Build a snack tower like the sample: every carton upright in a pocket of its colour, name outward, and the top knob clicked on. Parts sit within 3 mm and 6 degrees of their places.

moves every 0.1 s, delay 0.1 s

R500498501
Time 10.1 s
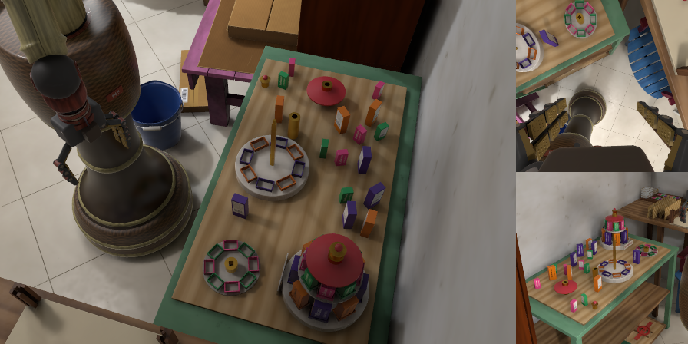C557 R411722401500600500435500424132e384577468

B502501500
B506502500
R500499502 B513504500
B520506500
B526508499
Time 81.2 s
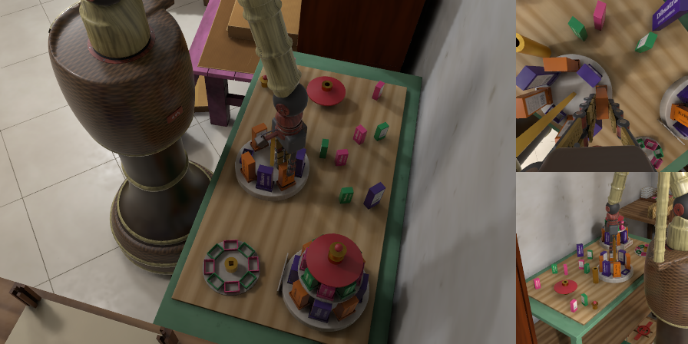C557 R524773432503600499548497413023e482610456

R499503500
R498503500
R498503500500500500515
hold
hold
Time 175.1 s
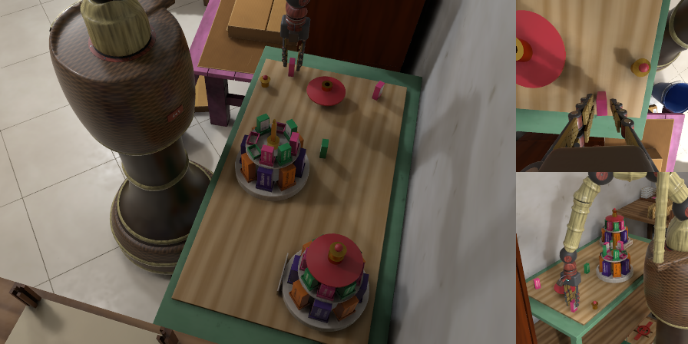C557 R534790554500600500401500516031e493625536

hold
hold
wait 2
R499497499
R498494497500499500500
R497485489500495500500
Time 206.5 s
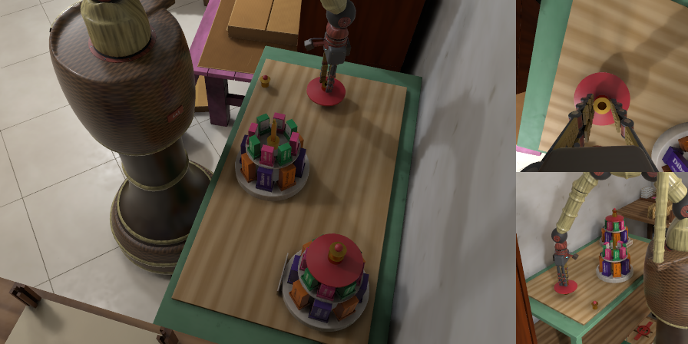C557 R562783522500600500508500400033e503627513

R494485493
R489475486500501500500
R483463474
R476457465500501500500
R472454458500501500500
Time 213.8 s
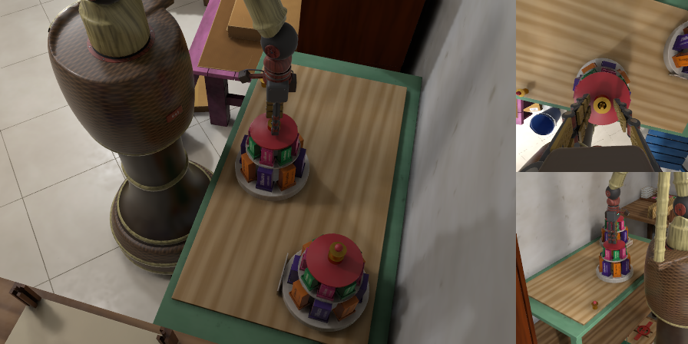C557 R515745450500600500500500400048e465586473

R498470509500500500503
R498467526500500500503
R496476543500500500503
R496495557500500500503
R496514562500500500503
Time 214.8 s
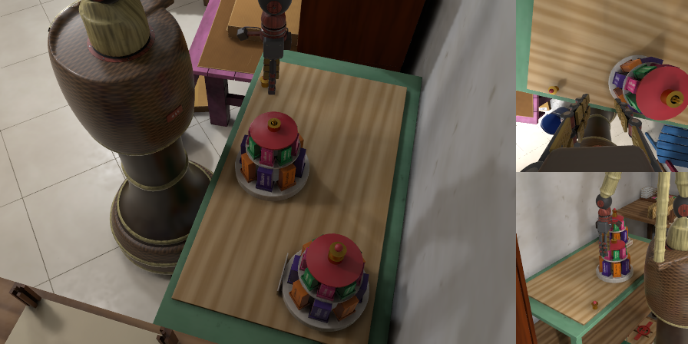C557 R513747490500600499500499400051e466584494

R495540561
R495540561
R495540561
R495540559
R495539556
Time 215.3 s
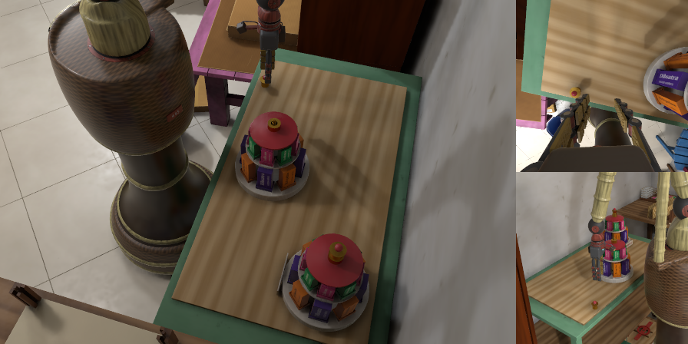C557 R512767521500600498500498400051e478599514

R495535544
R496528530
R498517515
R499507505
R499501500
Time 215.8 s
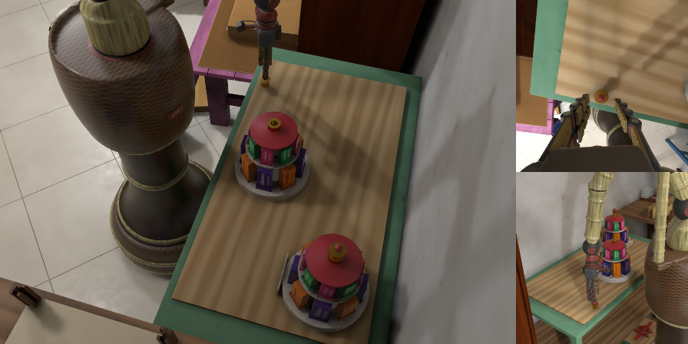C557 R510783540500600499500499400051e484613530

R498500499501501500500
hold
hold
Re505500504
hold
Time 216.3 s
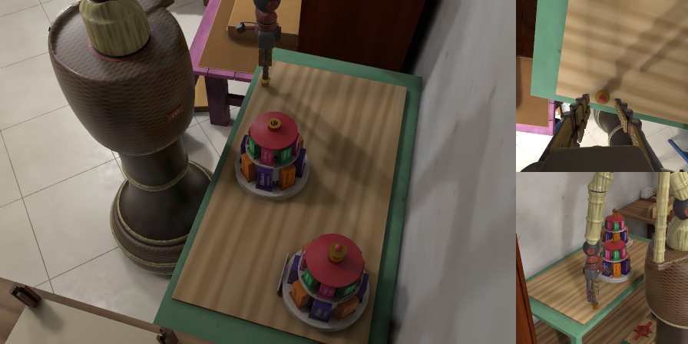C557 R510784540500600500499500400051e485614530

hold
hold
R499500500
R499504500
R499511499
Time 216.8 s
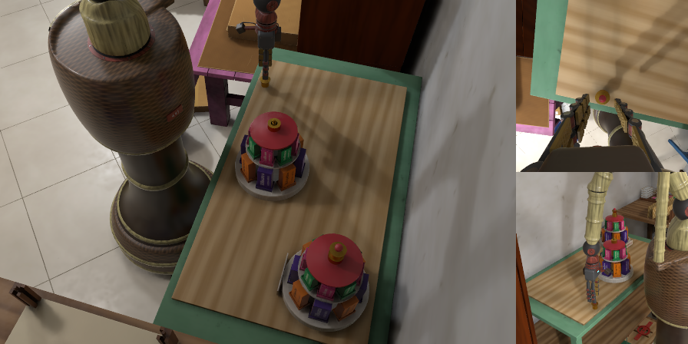C557 R510784540500600500499500400051e485614530

R500518498
R499522498
R499521500500499499476
R498515500
R498508500
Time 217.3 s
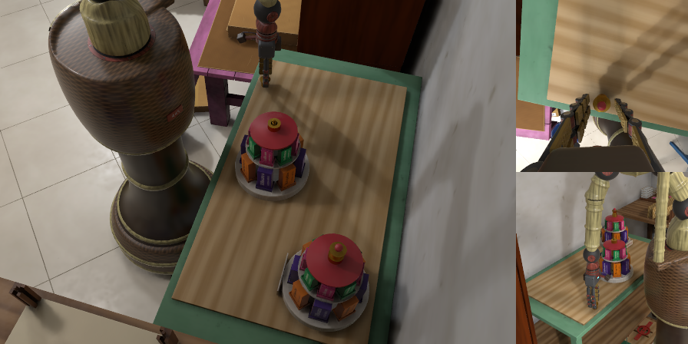C557 R511794540500600500500500400051e489622531

R499502500
hold
hold
hold
hold
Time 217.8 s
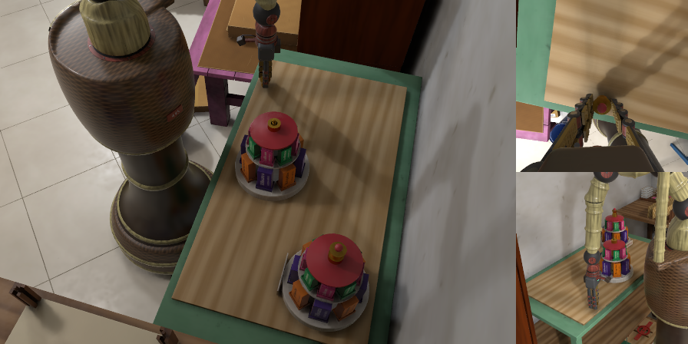C557 R511796540500600500500500400036e490624532

hold
hold
R499497499
R499494498500500500490
R499485491
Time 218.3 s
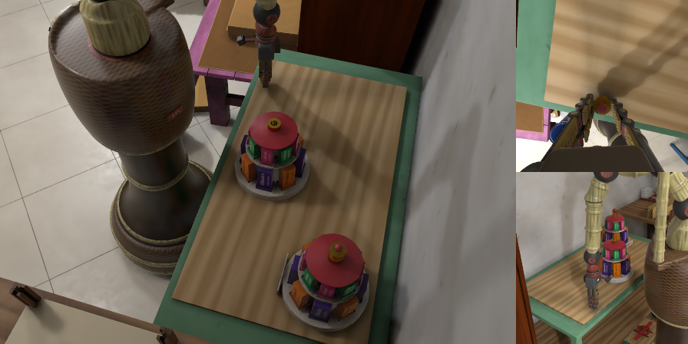C557 R511795540500600500500500400035e490624532

R499474482
R501463467
R501458454
R502455447
R502455445
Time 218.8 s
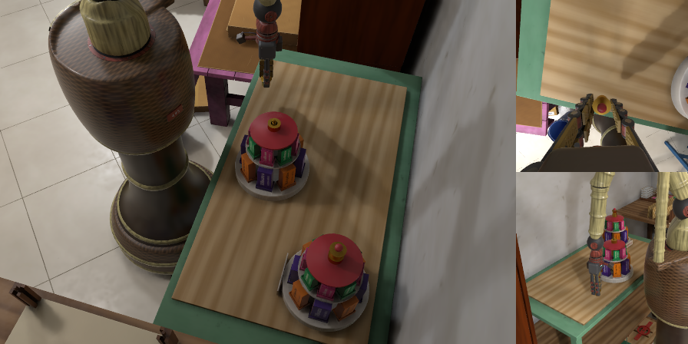C557 R511781525501600501500501400035e487612520

R502454445
R501454445
R501454444
R502455444
R502455443
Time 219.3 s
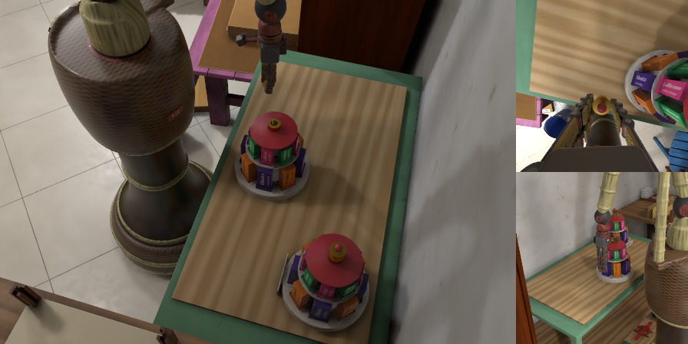C557 R512758497501600501500501400035e475593499

R502454443
R503454443
R502455443
R502457443
R502459444
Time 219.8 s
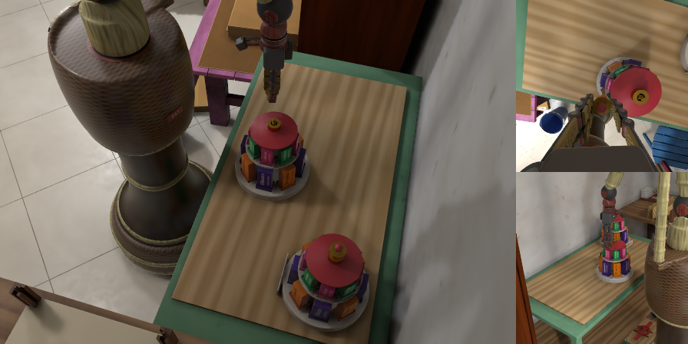C557 R513736469501600501500501400035e460580485

R502466451
R501474461
R500485477
R500493490
R500498498
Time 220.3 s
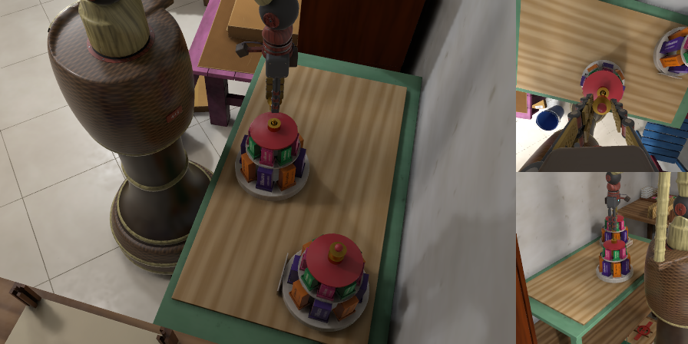C557 R514724450500600500500500400035e452575479

hold
hold
R498498499
hold
hold
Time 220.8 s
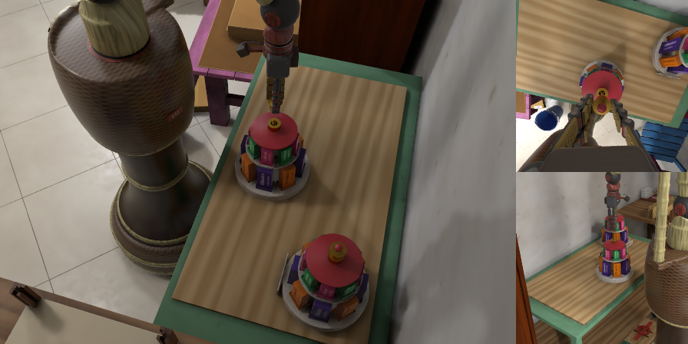C557 R514724450500600500500500400035e452575479

R499504500
R499510500
R498519499
R498523499
R497519499
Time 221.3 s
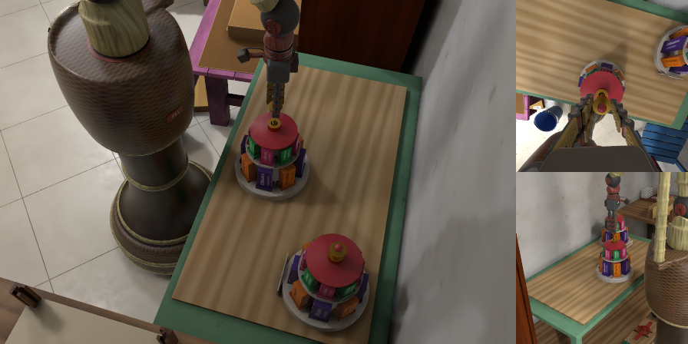C557 R515729450500600500500500400035e455577477

R498510500
hold
hold
hold
R499499500500501500500
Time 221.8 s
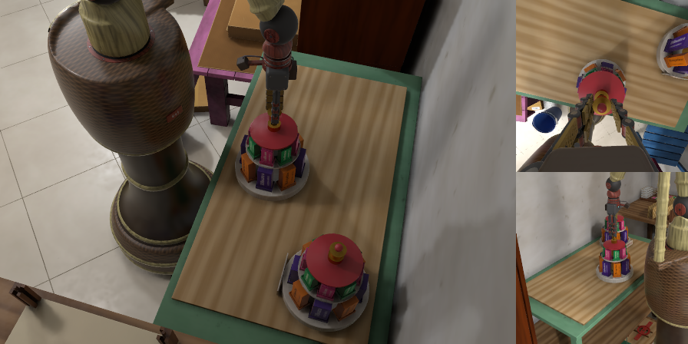C557 R514734450500600500500500400034e458580476

hold
hold
hold
hold
hold
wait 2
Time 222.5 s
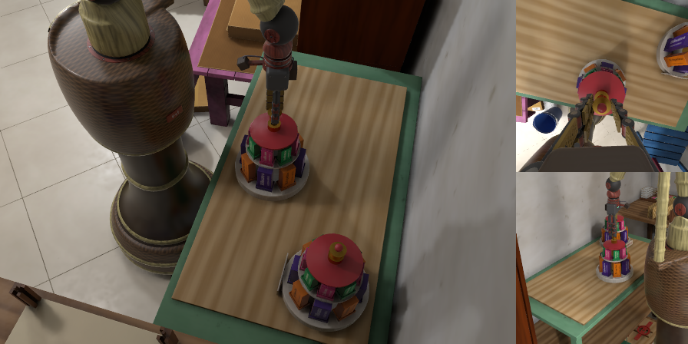C557 R514734450500600500499500400034e458580476

hold
R498499500
R498502500
R498504501
R499505501
R499504500
R498504500
R498503500
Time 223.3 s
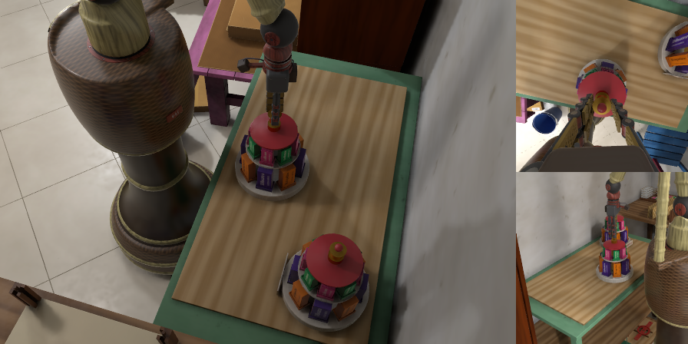C557 R515736450500600500499500400034e460581475

hold
R499500500
hold
hold
R498500500
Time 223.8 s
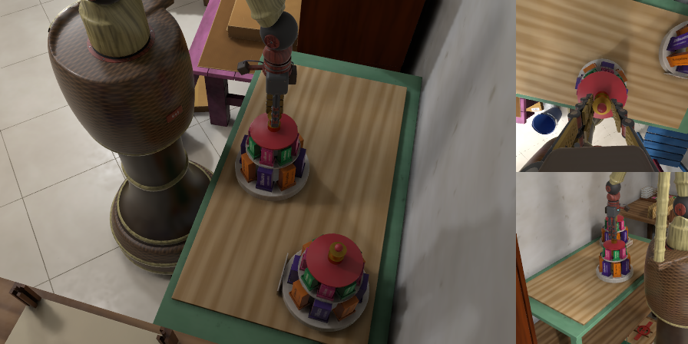C557 R515738450500600500499500400034e461582475

R498502500
R498504500
R499506500
R499508500
R498510500
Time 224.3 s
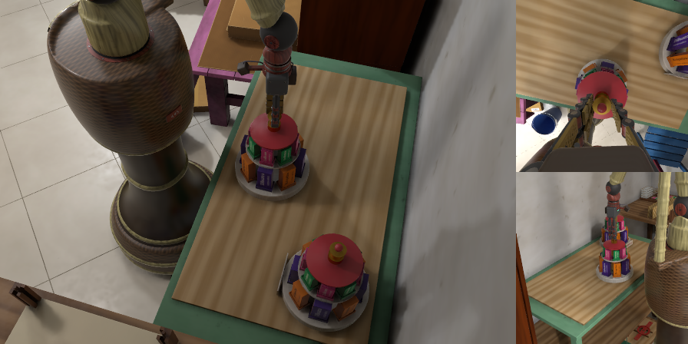C557 R515738450500600500499500400035e461582474

hold
R498510500
hold
hold
R498513500
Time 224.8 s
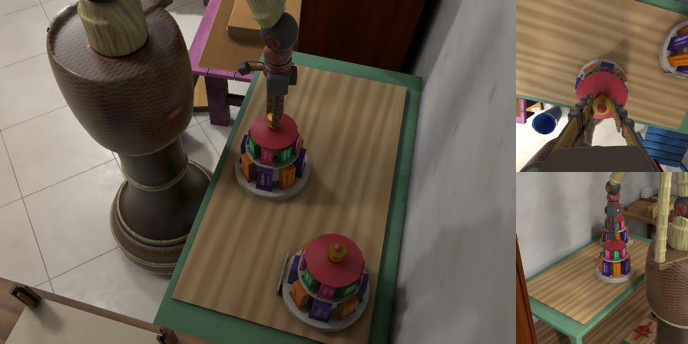C557 R515738450500600500499500400035e462583474

R498515500
R498517500
R498519500
hold
hold
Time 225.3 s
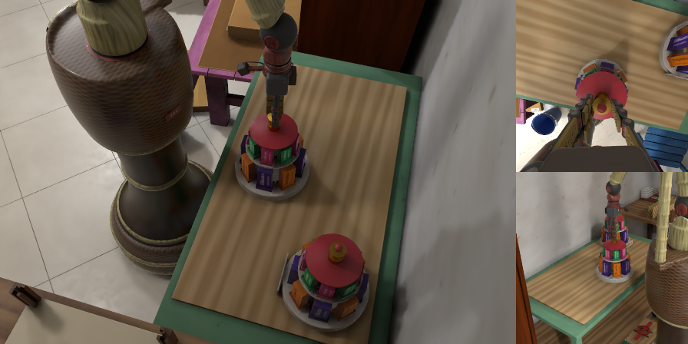C557 R515739450501600500499500400035e463583474

hold
R498517500
R498515500
R498511500
R498508500
R498504500
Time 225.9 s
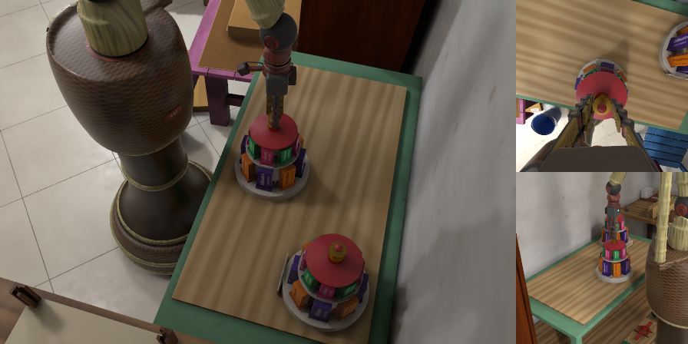C557 R515739450501600499499499400034e462583474

R498501500
R498498500
R498497500
R498496500
hold
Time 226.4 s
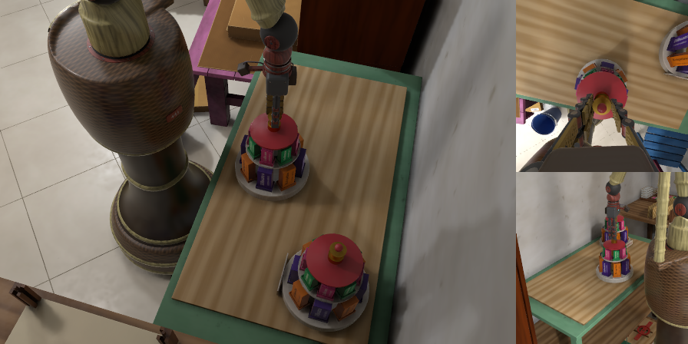C557 R515739450500600500499500400034e461582474

hold
R498497500
R498497500500500500523
hold
hold
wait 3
